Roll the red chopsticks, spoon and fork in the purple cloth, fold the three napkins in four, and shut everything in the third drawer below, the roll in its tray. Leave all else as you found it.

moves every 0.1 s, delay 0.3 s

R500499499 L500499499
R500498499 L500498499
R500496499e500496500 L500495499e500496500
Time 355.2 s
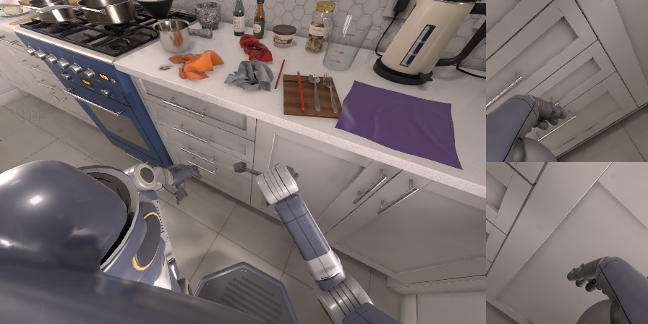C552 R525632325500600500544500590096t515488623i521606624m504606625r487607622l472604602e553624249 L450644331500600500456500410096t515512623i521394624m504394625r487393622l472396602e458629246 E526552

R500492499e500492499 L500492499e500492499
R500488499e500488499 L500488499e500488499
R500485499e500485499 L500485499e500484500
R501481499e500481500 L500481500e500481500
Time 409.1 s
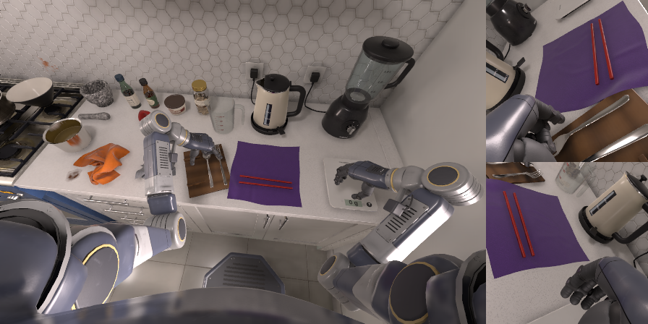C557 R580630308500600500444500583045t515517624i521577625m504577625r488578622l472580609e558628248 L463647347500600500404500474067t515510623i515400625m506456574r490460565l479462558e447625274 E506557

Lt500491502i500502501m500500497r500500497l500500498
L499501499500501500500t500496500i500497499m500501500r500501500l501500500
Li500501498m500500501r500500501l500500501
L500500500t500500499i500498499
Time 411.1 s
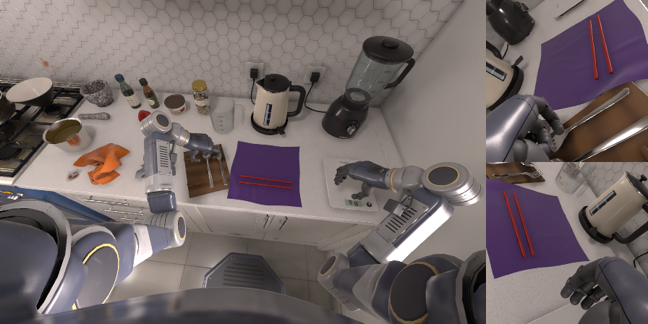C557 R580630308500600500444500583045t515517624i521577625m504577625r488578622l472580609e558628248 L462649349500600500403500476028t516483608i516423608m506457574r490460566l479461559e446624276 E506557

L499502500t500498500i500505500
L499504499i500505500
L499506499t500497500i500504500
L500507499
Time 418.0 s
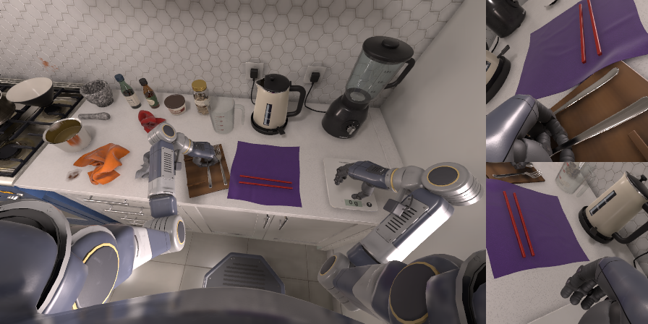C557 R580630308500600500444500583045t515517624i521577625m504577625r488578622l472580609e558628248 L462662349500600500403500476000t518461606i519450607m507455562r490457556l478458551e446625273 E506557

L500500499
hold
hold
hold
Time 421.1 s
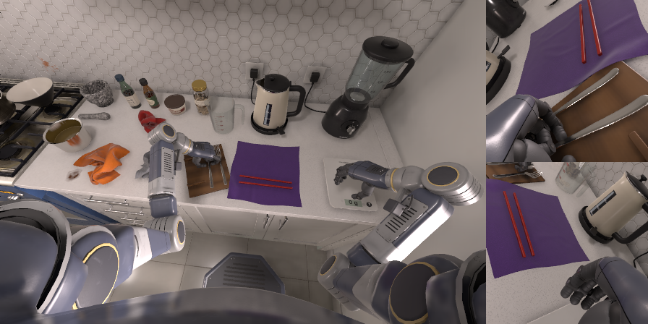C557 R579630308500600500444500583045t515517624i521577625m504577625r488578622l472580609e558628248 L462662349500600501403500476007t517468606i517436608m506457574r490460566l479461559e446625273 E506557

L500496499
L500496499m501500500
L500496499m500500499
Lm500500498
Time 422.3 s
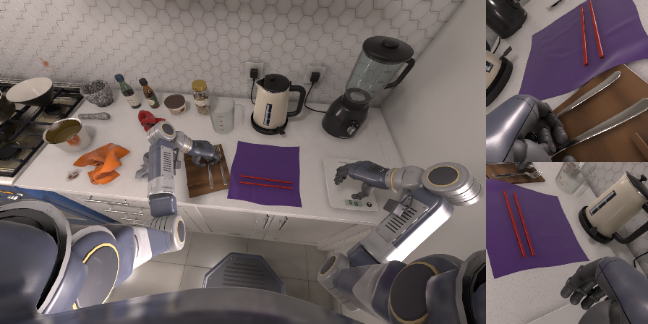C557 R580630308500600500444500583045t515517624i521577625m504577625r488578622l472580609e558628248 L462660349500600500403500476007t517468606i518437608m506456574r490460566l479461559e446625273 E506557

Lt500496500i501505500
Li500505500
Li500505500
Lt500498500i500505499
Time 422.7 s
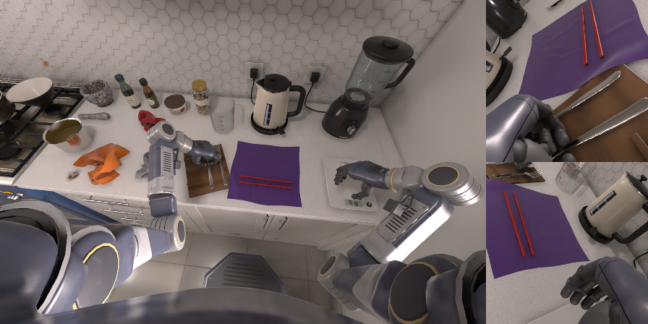C557 R580630308500600500444500583045t515517624i521577625m504577625r488578622l472580609e558628248 L462660349500600500403500476002t518465606i519441608m506456574r490460566l479461559e446625273 E506557

Lt500502500i500501499
Lt500500499i500502498
Lt501497497i501504497m500500497r500500497l500500497
Ll501500497
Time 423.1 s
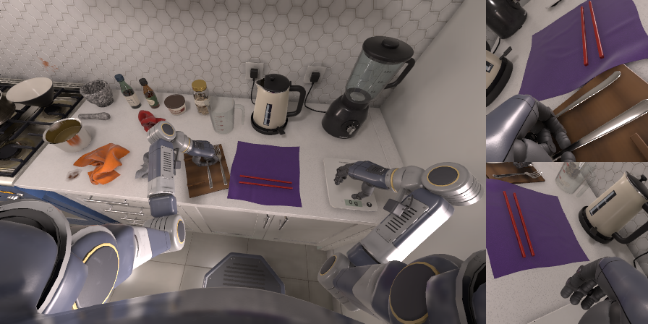C557 R579630308500600500444500583045t515517624i521577625m504577625r488578622l472580609e558628248 L462660349500600500403500476000t517464606i519446608m506457574r490460566l479461559e446625273 E506557

Lt501496499i501504499m500500497r500500497
Lm500500497r500500497l501499498
Lt500496499m500500497l500500498
Li500504498m500500497r500500497l500500498
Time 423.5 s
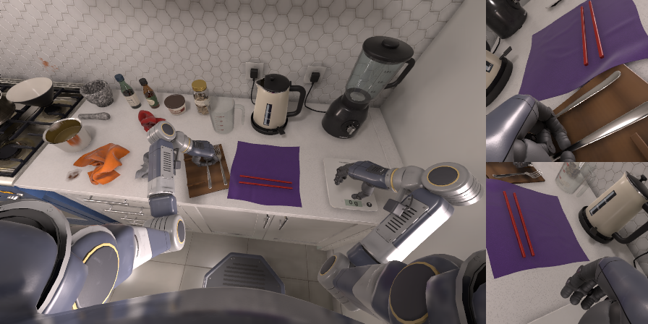C557 R580630308500600500444500583045t515517624i521577625m504577625r488578622l472580609e558628248 L462660349500600500403500476000t518464605i519447607m506457571r491460563l479461557e446625273 E506557

Lm500500497r499500497l500500498
hold
Lt500496498m500500497r500499498l500499498
L500499499
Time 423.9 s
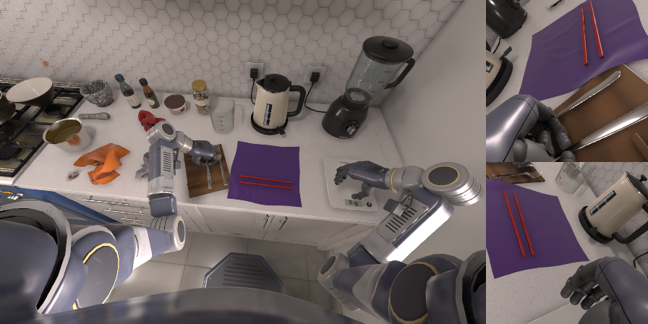C557 R580630308500600500444500583045t515517624i521577625m504577625r488578622l472580609e558628248 L462660349500600500403500476000t518463606i519447608m506456567r490460559l479460554e446625273 E506557

L500497499
L499494499m500499498r500499499l500499499
L499492499
L500491499
L500491499t501497499m500500502r499499500l500500501
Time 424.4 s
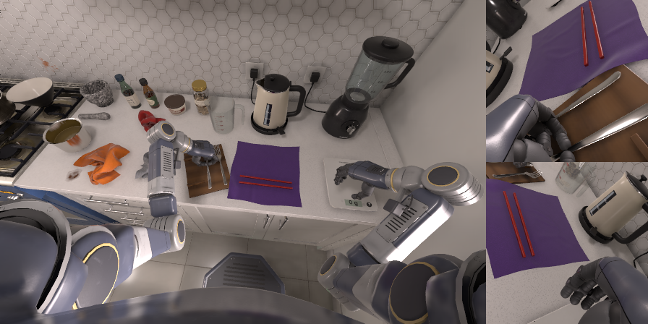C557 R580630308500600500444500583045t515517624i521577625m504577625r488578622l472580609e558628248 L462660349500600500403500476000t518463605i519447608m506456564r490459558l479459552e446625273 E506557

L500491499500501500500
L500490499
L500491499
L500494499
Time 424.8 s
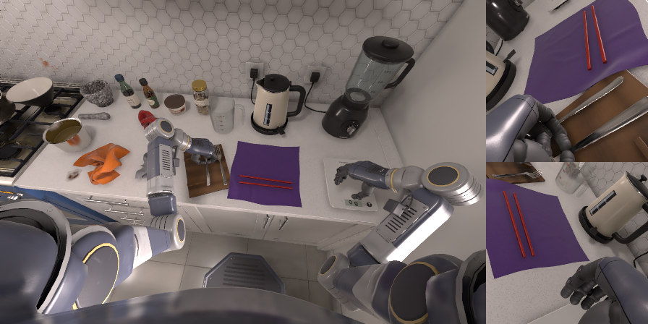C557 R580630308500600500444500583045t515517624i521577625m504577625r488578622l472580609e558628248 L462656349500600500403500476000t518463605i519448607m506455563r490458557l478459552e446625274 E506557

L500496499
Lt500496498i500503499m500500501r500500501
hold
hold
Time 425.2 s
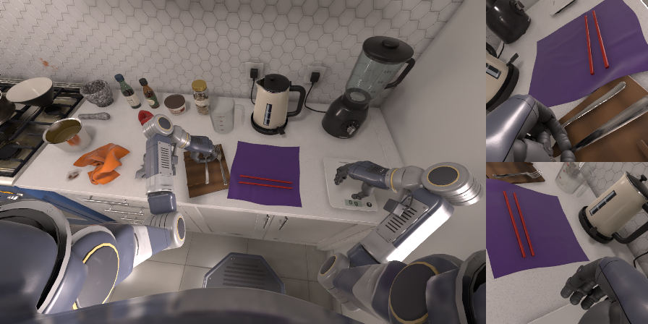C557 R580630308500600500444500583045t515517624i521577625m504577625r488578622l472580609e558628248 L462653349500600500403500477000t518463606i519448607m506456565r490458557l478459552e446624275 E506557

hold
L501497499500498500500
L503494498500497500500
L507492496500495500500
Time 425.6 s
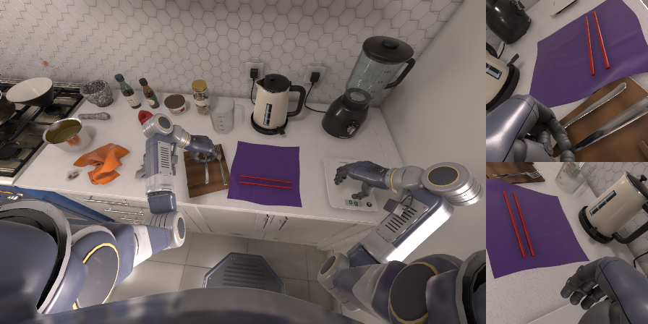C557 R580630308500600500444500583045t515517624i521577625m504577625r488578622l472580609e558628248 L462653349500600500403500477000t518463606i519448608m506456565r490458558l478459552e446624275 E506557

L510490495500493500500
L513490494500490500500
L515493493500489500500
L515496493501489501500
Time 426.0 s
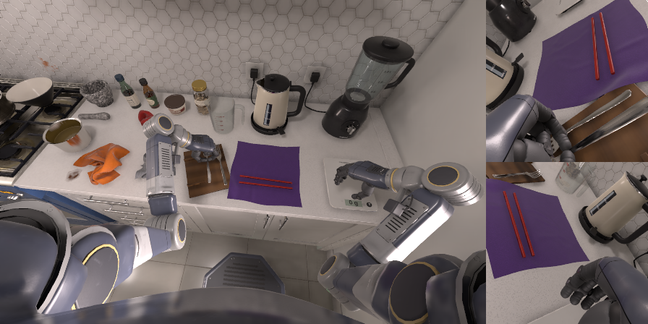C557 R580630308500600500444500583045t515517624i521577625m504577625r488578622l472580609e558628248 L464650348500600500404500471000t518463606i519448608m506456565r490458558l478459552e447625274 E506557

L514498493501489501500
L514500494501488500500
L515500494501488500500
L515500494501489501500
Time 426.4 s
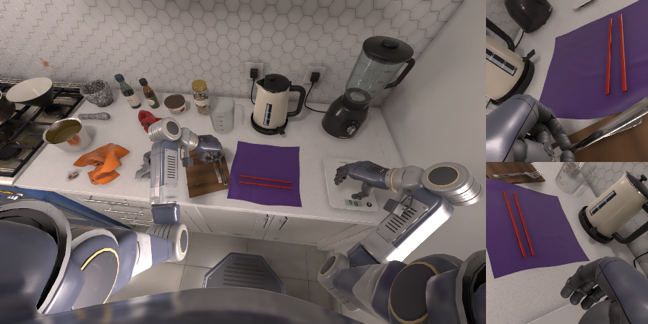C557 R579630308500600500444500583045t515517624i521577625m504577625r488578622l472580609e558628248 L470648346499600501410499456000t518463606i519448608m506456565r490458558l478459552e448627268 E506557

L514499493501489501500
L514499493501489500500
L515500494501489500500
L514500494500488500500
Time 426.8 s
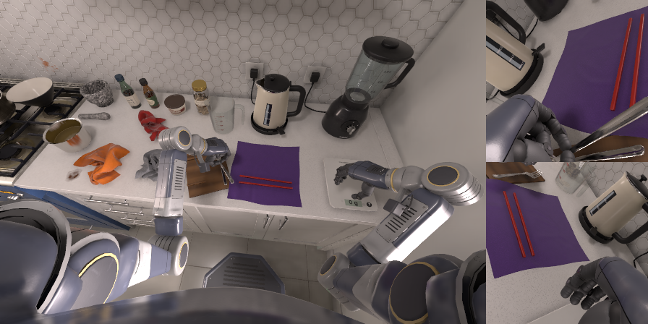C557 R579630308500600500444500583045t515517624i521577625m504577625r488578622l472580609e558628248 L477648344498600502419499441000t518463606i519448608m506456565r490458558l478459552e449628262 E506557

L514499494501488500500
L514499494501489501500
L515500493501489501500
L515500493501488500500
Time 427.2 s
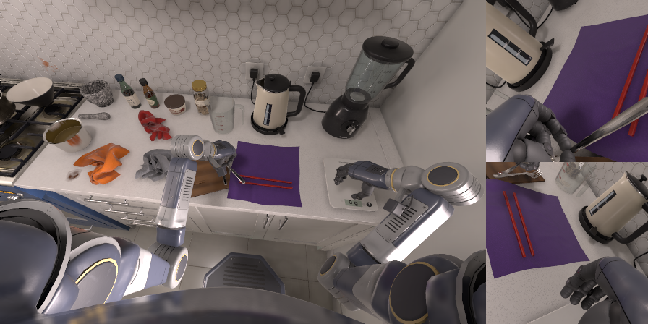C557 R579630308500600500444500583045t515517624i521577625m504577625r488578622l472580609e558628248 L483648341497600502431500428000t518463606i519448608m506456565r490458558l478459552e449629256 E506557

L515500494501488500500
L515500494500489500500
L516501493500489500500
L517502493500489501500
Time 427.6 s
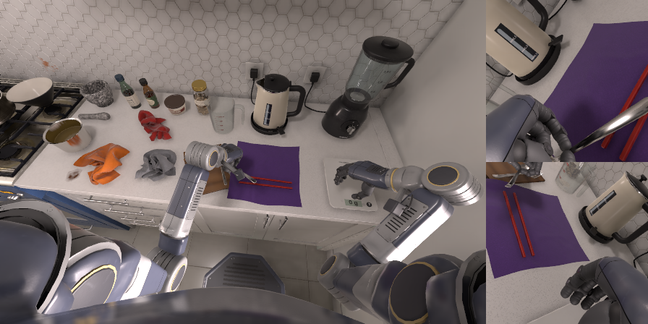C557 R579630308500600500444500583045t515517624i521577625m504577625r488578622l472580609e558628248 L490648339496600503445500417000t518463606i519448608m506456565r490458558l478459552e448629253 E506557

L518503493500488501500
L518503493500488500500
L519503493501489499500
L519504493501489500500
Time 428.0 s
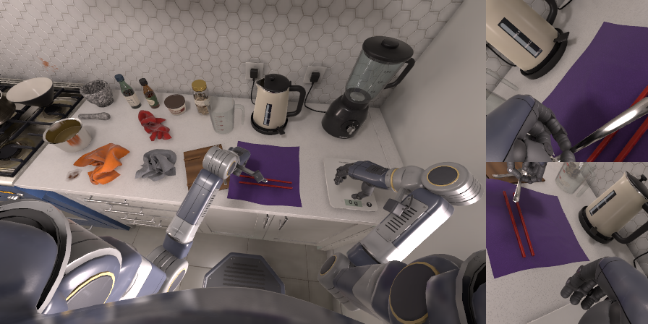C557 R579630308500600500444500583045t515517624i521577625m504577625r488578622l472580609e558628248 L497649336495600502459500409000t518463606i519448608m506456565r490458558l478459552e449629253 E506557

L519504493500488500500
L519503493500488500500
L518504494500489500500
L516505494500490500500
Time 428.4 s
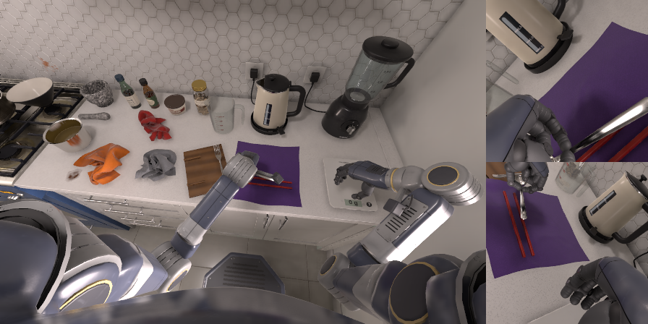C557 R579630308500600500444500583045t515517624i521577625m504577625r488578622l472580609e558628248 L506651334494600502476500403000t518463606i519448608m506456565r490458558l478459552e450629255 E506557

L513505495500492500500
L510507496500494499500
L506509497
L503509498500499500500
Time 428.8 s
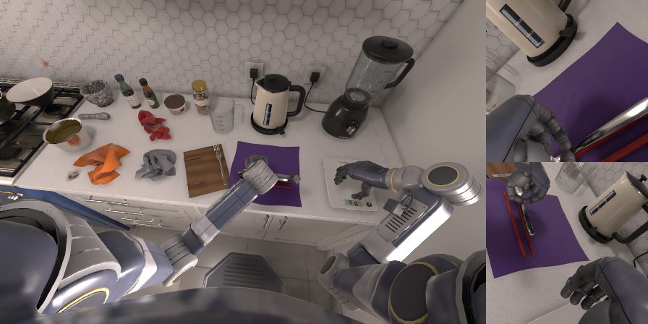C557 R579630308500600500444500583045t515517624i521577625m504577625r488578622l472580609e558628248 L514653331494600501493500400000t518463606i519448608m506456565r490458558l478459552e455628260 E506557

L501510499
L501509499
L501508499
L500505499
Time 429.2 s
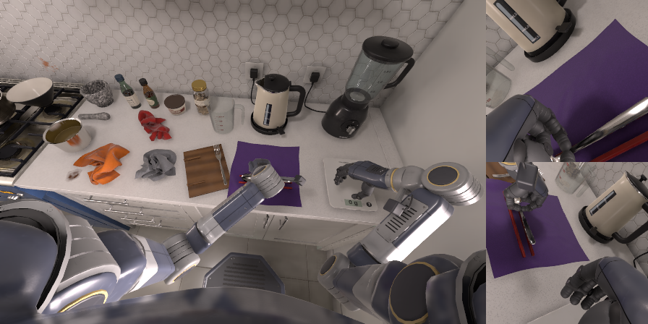C557 R579630308500600500444500583045t515517624i521577625m504577625r488578622l472580609e558628248 L516657331494600501496500400000t518463606i519448608m506456565r490458558l478459552e456628260 E506557

L499503499
L499502499
hold
hold
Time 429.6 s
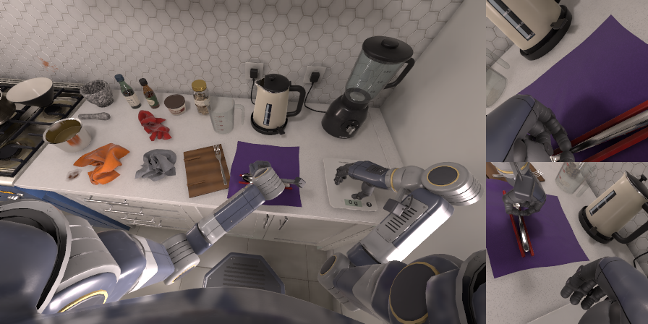C557 R579630308500600500444500583045t515517624i521577625m504577625r488578622l472580609e558628248 L517660331494600501496500400000t517463606i519448608m506456565r490458558l478459552e455628260 E506557

L499499499
Lt502496498i500502500
hold
hold
